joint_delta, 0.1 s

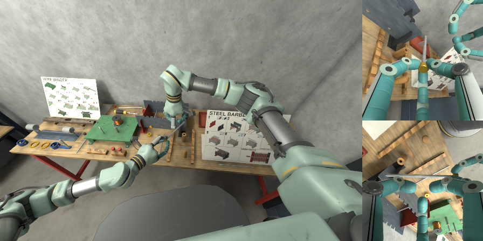R joints 83 18 -80 90 -139 121 105, 522 -54 1068, 1 0 -100, -24 97 -1, 24, tips 0 -20 133, 18 10 133, -18 10 133. L joints 41 42 -82 125 145 44 63, 469 6 1011, 69 -69 -23, 16 -16 97, 11, tips 0 15 146, 11 -7 145, -11 -6 146. Torso joints 485. Base. Camera 106 -12 1522, 68 -12 -72, -16 -99 0

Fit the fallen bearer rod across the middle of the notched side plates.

R505500500499503504498499t500499500i500500501m500500500 L499500501500499499501506t500475486i473517478m530517476
